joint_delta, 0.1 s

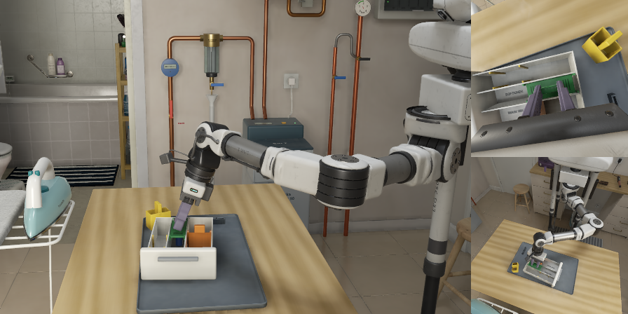R joints -44 93 87 102 103 80 125, 819 -76 68, 36 -4 -93, -10 -100 0, 29. Torso joints 577. Camera 850 1208 604, -12 -95 -28, -99 12 1

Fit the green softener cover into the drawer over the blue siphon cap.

R501500501499500500501512
